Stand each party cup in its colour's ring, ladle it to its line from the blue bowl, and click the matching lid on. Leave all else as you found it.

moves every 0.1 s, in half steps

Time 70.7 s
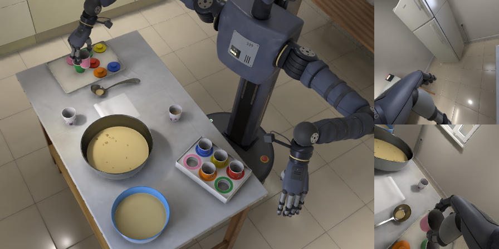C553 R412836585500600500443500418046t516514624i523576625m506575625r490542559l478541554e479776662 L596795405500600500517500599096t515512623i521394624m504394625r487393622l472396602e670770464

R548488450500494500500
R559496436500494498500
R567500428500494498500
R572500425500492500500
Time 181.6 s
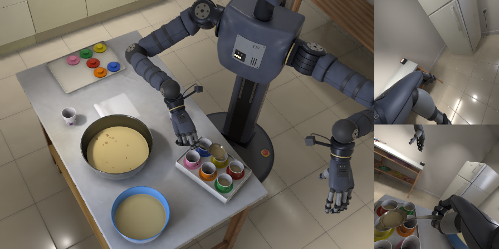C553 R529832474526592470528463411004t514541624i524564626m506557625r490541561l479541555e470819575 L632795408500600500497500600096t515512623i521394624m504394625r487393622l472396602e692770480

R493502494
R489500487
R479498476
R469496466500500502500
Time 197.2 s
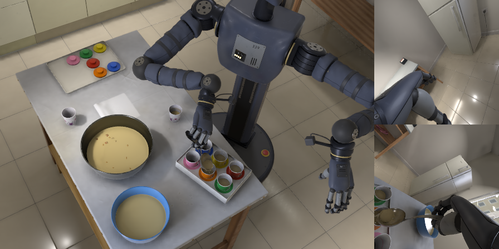C553 R532820468459586468517473405003t515543623i524564625m506557625r490541561l479541555e481809546 L632795408500600500497500600096t515512623i521394624m504394625r487393622l472396602e692770480

R523494498500500515500
R512496501500500508500t500503500i499498499
hold
hold
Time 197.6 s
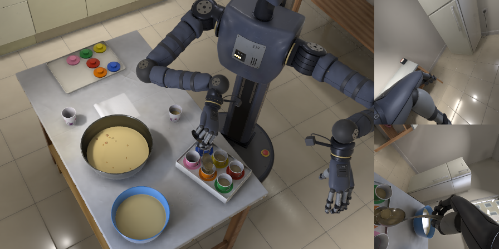C553 R535820467453582468519475405003t515542624i523564625m506557625r490541561l479541555e484808542 L632795408500600500497500600096t515512623i521394624m504394625r487393622l472396602e692770480

hold
hold
hold
hold
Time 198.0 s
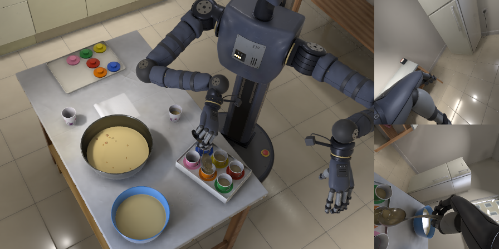C553 R535819467453583468519474405003t515543624i523564625m506557625r490541561l479541555e484808542 L632795408500600500497500600096t515512623i521394624m504394625r487393622l472396602e692770480

R489500501500500492500
R479504501500500484500
R468510502498500475500
R460512504496500466500
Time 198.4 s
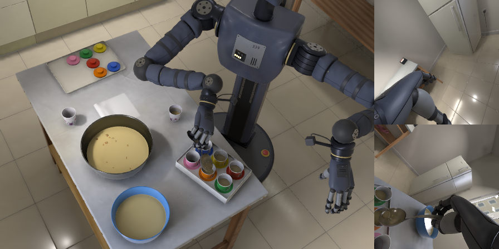C553 R532820467460586468517473405003t515543624i523564625m506557625r490541561l479541555e480810547 L632795408500600500497500600096t515512623i521394624m504394625r487393622l472396602e692770480

R456514503497500464500
R458516502496500466500e466516564
R458514496498502468500
R456510487499502473500
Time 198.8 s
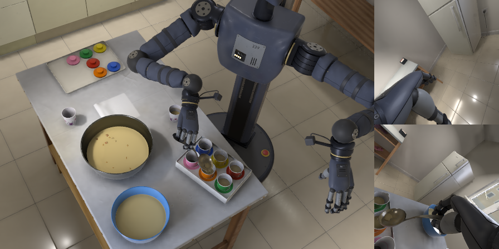C553 R522824468486593465507466406003t515542624i523564625m506557625r490541561l479541555e473814561 L632795408500600500497500600096t515512623i521394624m504394625r487393622l472396602e692770480

R451504473497504479500
R444500461498506485500
R434496451499508487500
R426496442499510489500
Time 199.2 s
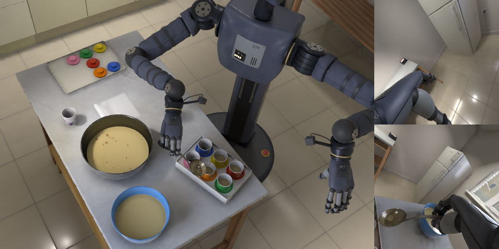C553 R512825461497593465500465407003t515542624i523564625m506557625r490541561l479541555e471814565 L632795408500600500497500600096t515512623i521394624m504394625r487393622l472396602e692770480

R422496439498510493500
R425496438498510500500
R427494438499510504500t500503499e506474467
R429494437501510504500
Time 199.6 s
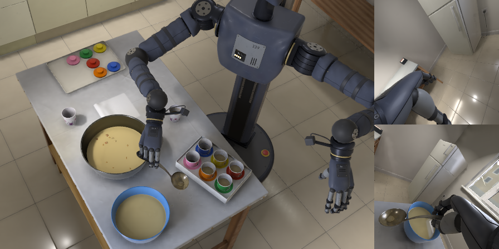C553 R493824446497593464491464407003t515542624i523564625m506557625r490541561l479541555e472810559 L631795408500600500497500600096t515512623i521394624m504394625r487393622l472396602e692770480

R429494437501510504500
R429496437500510506500
R431494439500510506500
R436496443501510504500
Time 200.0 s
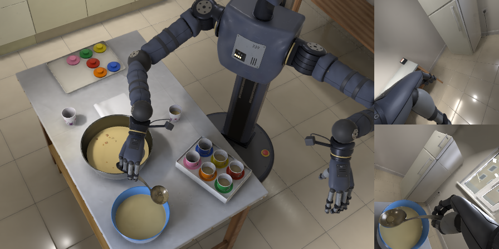C553 R476823432491594466485465407003t514542624i523564625m506557625r490541561l479541555e476804549 L632795408500600500497500600096t515512623i521394624m504394625r487393622l472396602e692770481

R449500450500510506500
R463508460500508508500
R481518470501504511500
R495526480503502513500
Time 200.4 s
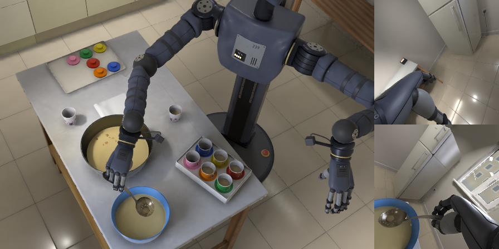C553 R467825424485593468482465408003t514542624i523564625m506557625r490541561l479541555e482800540 L632795408500600500497500600096t515512623i521394624m504394625r487393622l472396602e692770481

R507534487503502513500
R516540492503500513500
R513540497502500509500
R504536499
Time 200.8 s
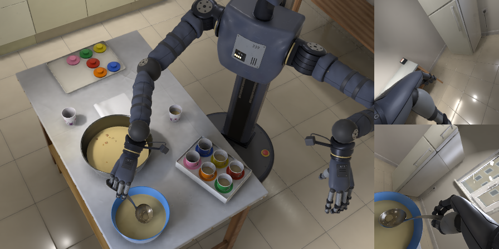C553 R469834421476592470485466407003t514542624i523564625m506557625r490541561l479541555e485803538 L632795408500600500497500600096t515512623i521394624m504394625r487393622l472396602e692770481

R496536501499500496500
R493534504498500493500
R493534504496500491500
R488534505497500489500
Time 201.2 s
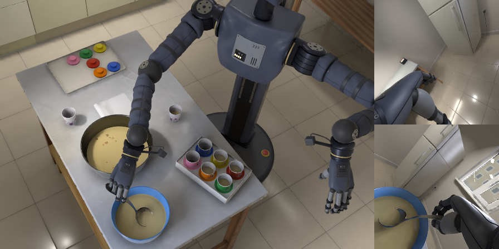C553 R467842422480593469483465408003t514542624i523564625m506557625r490541561l479541555e486807539 L632795408500600500497500600096t515512623i521394624m504394625r487393622l472396602e692770480

R484528506494500484500
R482524508493500478500
R480518507492500475500
R480512507491500477500
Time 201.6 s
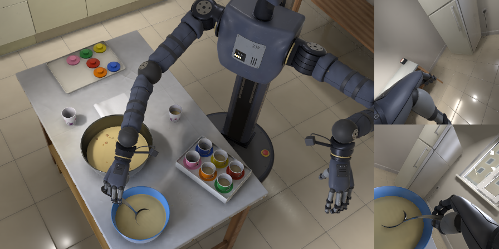C553 R464847423494593464478464410003t514542624i523564625m506557625r490541561l479541555e485809541 L631795408500600500497500600096t515512623i521394624m504394625r487393622l472396602e692770480

R484500506492500482500
R491488504495500488500e488492505
R496482501498500493500e491490504
R498480501499500496500
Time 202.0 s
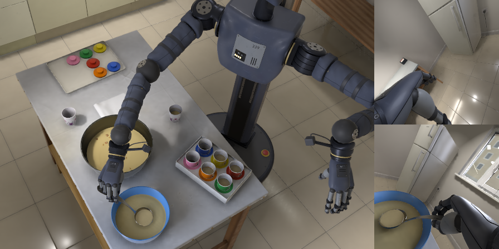C553 R462846424503592460474462411003t514542624i523564625m506557625r490541561l479541555e484808542 L631795408500600500497500600096t515512623i521394624m504394625r487393622l472396602e692770480

R500482502
R500480500
R502480500
R500480502
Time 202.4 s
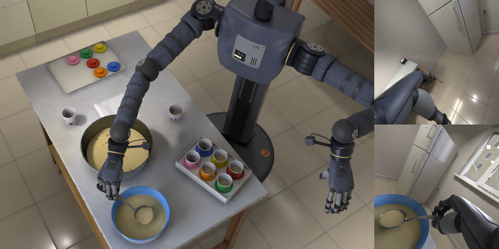C553 R462842424504592460474462411004t514542624i523564625m506557625r490541561l479541555e483807542 L632795408500600500497500600096t515512623i521394624m504394625r487393622l472396602e692770480

R495484503498500493500
R493484502497500489500
R491486504494500484500
R488488505493500480500
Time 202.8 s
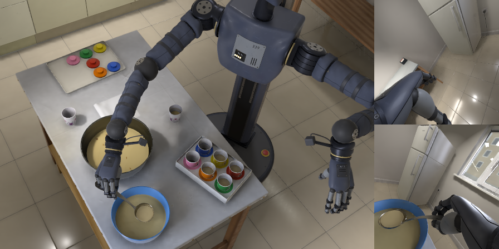C553 R461838424510590457471462412004t514542624i523564625m506557625r490541561l479541555e482807543 L632795408500600500497500600096t515512623i521394624m504394625r487393622l472396602e692770480

R488490505493500480500
R491488504492500482500
R493492504495500486500
R495494503498500491500
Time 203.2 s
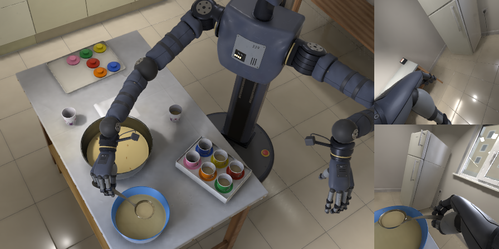C553 R459836425522586453466462414004t514542624i523564625m506557625r490541561l479541555e482807543 L631795408500600500497500600096t515512623i521394624m504394625r487393622l472396602e692770480

hold
hold
hold
hold
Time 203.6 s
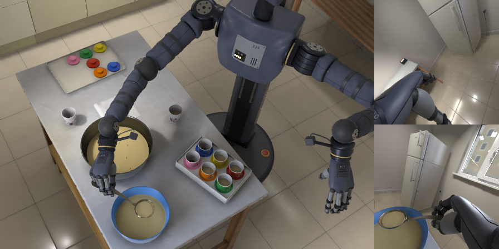C553 R459836425523585453465462414004t514542624i523564625m506557625r490541561l479541555e482807543 L632795408500600500497500600096t515512623i521394624m504394625r487393622l472396602e692770480

hold
R502498500
hold
hold
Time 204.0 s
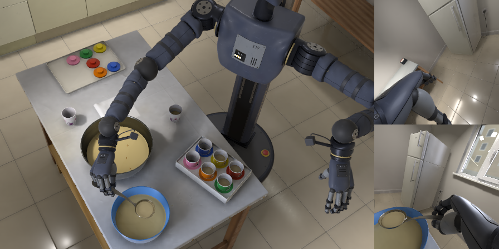C553 R459836425523585453465462414004t514542624i523564625m506557625r490541561l479541555e482807543 L632795408500600500497500600096t515512623i521394624m504394625r487393622l472396602e692770480

hold
hold
hold
hold
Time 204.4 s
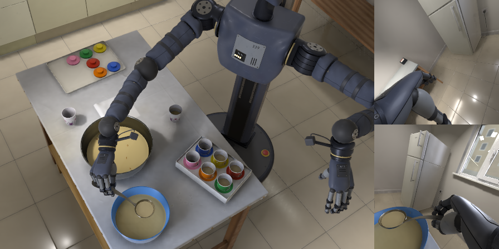C553 R459836425523585453465462414004t514542624i523564625m506557625r490541561l479541555e482807543 L632795408500600500497500600096t515512623i521394624m504394625r487393622l472396602e692770480

R503496505498500501500
R506496510495500503500
R510494517495500503500
R516492525498498501500
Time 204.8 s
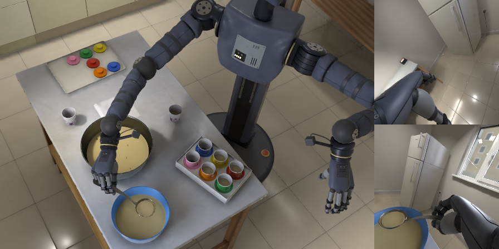C553 R460836426522585451466460415004t514542624i523564625m506557625r490541561l479541555e480810547 L632795408500600500497500600096t515512623i521394624m504394625r487393622l472396602e692770480

R523492531502494500500
R529494534504490499500
R529492534504482499500e481500528
R529494532504476499500
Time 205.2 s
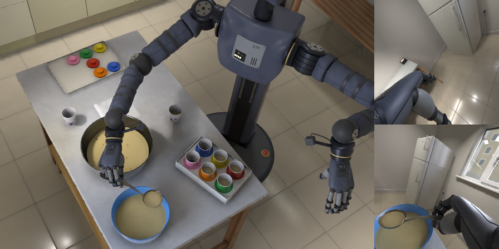C553 R466834433524586454471461413004t514542624i523564625m506557625r490541561l479541555e475812555 L632795408500600500497500600096t515512623i521394624m504394625r487393622l472396602e692770480

R530496528500472498500
R531500524499470498500
R533498525500470500500
R537498526500468500500
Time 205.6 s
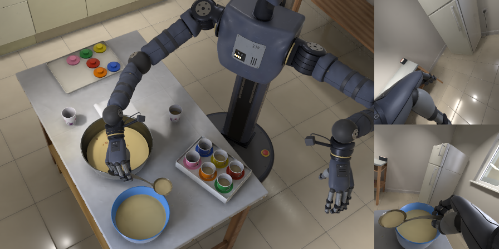C553 R474834440534586462493462408004t514542624i523564625m506557625r490541561l479541555e474813557 L631795408500600500497500600096t515512623i521394624m504394625r487393622l472396602e692770480

R540500529498468500500
R544500530499470498500
R546502532500470498500
R549506535502468499500
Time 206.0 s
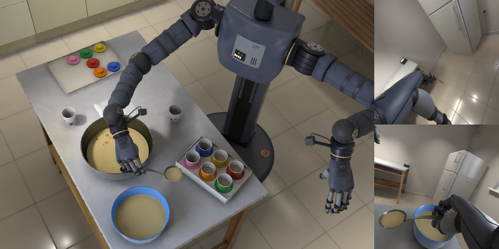C553 R483834445541586469512461409004t514542624i523564625m506557625r490541561l479541555e475815558 L632795408500600500497500600096t515512623i521394624m504394625r487393622l472396602e692770480

R554506538502468500500
R558506541500470498500
R559508544503470497500e498508510
R562508542503468497500t502503499m500498499
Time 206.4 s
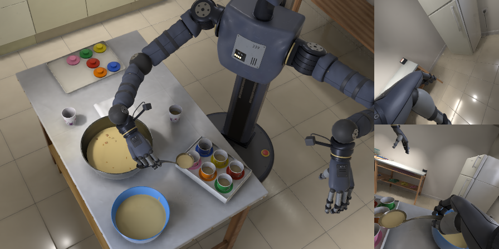C553 R497836456548586482536462415004t514542624i523564625m506557625r490541561l479541555e475818560 L632795408500600500497500600096t515512623i521394624m504394625r487393622l472396602e692770480

R560508540503470497500
R560508540503472497500
R553508536503476497500
R546506530502480499500
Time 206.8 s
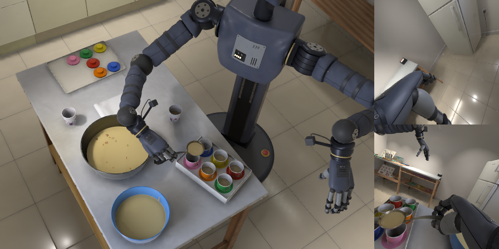C553 R509838464552585493551462423004t514541624i523563625m506556624r490541561l479541555e477820561 L632795408500600500497500600096t515512623i521394624m504394625r487393622l472396602e692770480

R535500525500484502500
R526494519495488503500
R514496512
hold
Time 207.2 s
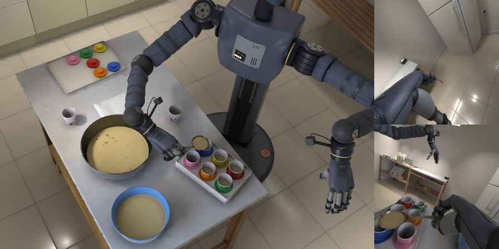C553 R517838469551586497560462430004t514541624i523563625m506556624r490541561l479541555e477822562 L632795408500600500497500600096t515512623i521394624m504394625r487393622l472396602e692770480

hold
hold
hold
hold
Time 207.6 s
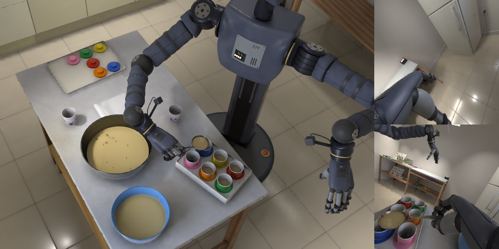C553 R516838469551586497560462430004t514541624i523563625m506556624r490541561l479541555e477822562 L631795408500600500497500600096t515512623i521394624m504394625r487393622l472396602e692770480

hold
hold
hold
hold
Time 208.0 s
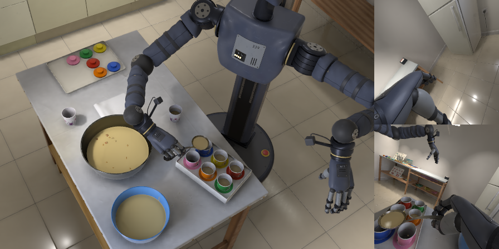C553 R516838469551586497560462430004t514541624i523563625m506556624r490541561l479541555e477822562 L632795408500600500497500600096t515512623i521394624m504394625r487393622l472396602e692770480

R505492503495498503500
R510488509490498508500
R513484514484498513500
R515480516482498516500
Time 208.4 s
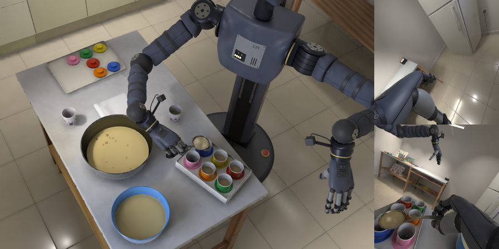C553 R518836470546588491563460433004t514541624i523563625m506556624r490541561l479541555e476822565 L632795408500600500497500600096t515512623i521394624m504394625r487393622l472396602e692770480

R513482516484498515500
R512484511487500511500
R510484511489500510500e488492514
R512484511491500510500e489490512
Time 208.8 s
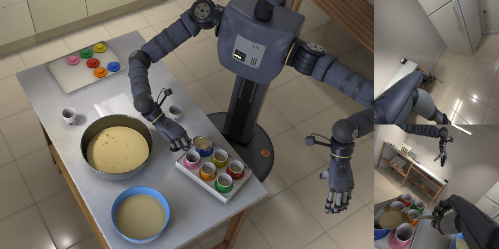C553 R521832472536591481568460438003t514541624i523563625m506556624r490541561l479541555e473821568 L632795408500600500497500600096t515512623i521394624m504394625r487393622l472396602e692770480

R510484511489500510500e491492510
R512486509489500510500
R512486511491500510500
R510486511491500512500
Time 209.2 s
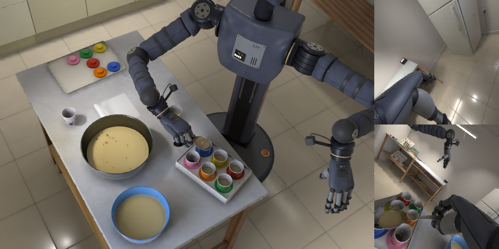C553 R523829474528592474571462441003t514541624i523563625m506556624r490541561l479541555e472819571 L632795408500600500497500600096t515512623i521394624m504394625r487393622l472396602e692770480

R512486511489500512500
R515486514489500512500
R516484516488500514500
R516484516486500515500
